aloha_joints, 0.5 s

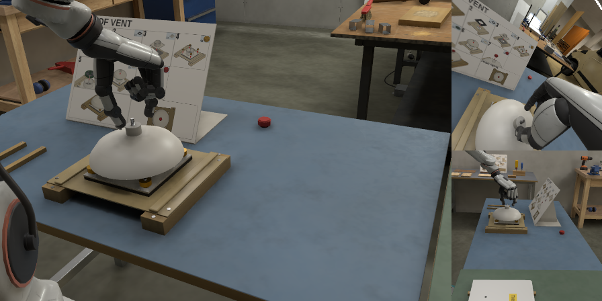R joints -33 10 116 -62 47 76, 580 223 159, 1 -1 -100, 94 -34 2, 27, tips 21 33 177, 22 101 178, 9 62 105, -14 57 94, -30 56 84. Torso joints 519. Base. Camera -95 -347 526, 78 42 -47, 46 -89 -4
[-0.579, 0.183, 2.020, -1.080, 0.819, 1.327, 0.20, 0.021, 0.033, 0.177, 0.022, 0.101, 0.178, 0.009, 0.062, 0.105, -0.014, 0.057, 0.094, -0.030, 0.056, 0.084, 0.519, 0.000, 0.000, 0.000]

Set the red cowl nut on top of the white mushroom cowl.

[-0.386, 0.295, 1.756, -0.838, 0.744, 0.881, 0.25, 0.021, 0.027, 0.177, 0.021, 0.105, 0.178, 0.009, 0.062, 0.106, -0.014, 0.057, 0.094, -0.030, 0.055, 0.085, 0.519, 0.000, 0.000, 0.000]
